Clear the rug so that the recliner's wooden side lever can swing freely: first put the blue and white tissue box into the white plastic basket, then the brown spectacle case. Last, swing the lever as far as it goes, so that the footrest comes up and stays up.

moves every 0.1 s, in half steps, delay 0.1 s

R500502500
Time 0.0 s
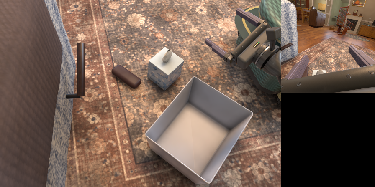C560 R564617376439506579571459558110e618541350

R492508499499496498500
R480518500498490494500
R466532500496482488500
R453544500493476483500
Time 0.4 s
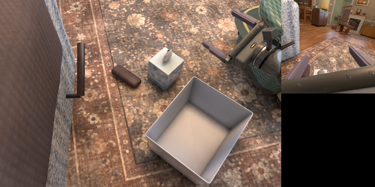C560 R561620376435509575566458562110e617541350

R448550500492472481500
R448552503493470480500
R452552505492470479500
R456552507492470479500
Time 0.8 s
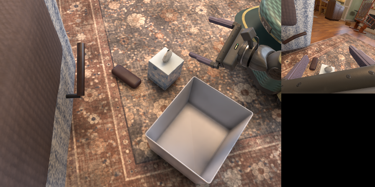C560 R550630377423523560545453576110e612542352

R460552509492470481500
R462552513492470481500
R466552515492470479500
R473552517492468479500
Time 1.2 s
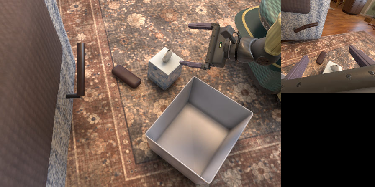C560 R541641379416538540520453586110e604543356

R477552519490468480500
R479552522490470480500
R483552524493470480500
R486552525493468480500
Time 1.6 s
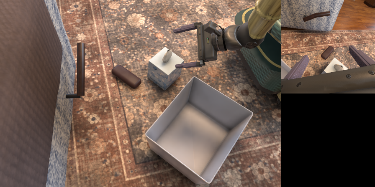C560 R536652384417552518493458590110e592545364

R491542521493474483500
R496528515495484489500
R500518510497488492500e477498536
R500516510498490494500e475496548
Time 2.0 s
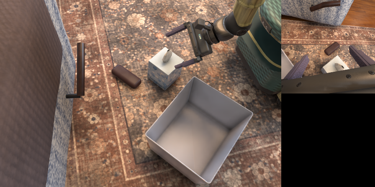C560 R534660388421561502474463589110e580547375

R500518510498492494500e468498565
R501522509497492492500e457500598
R500516507495490494500e450502630
R500516510496490495500e452512646
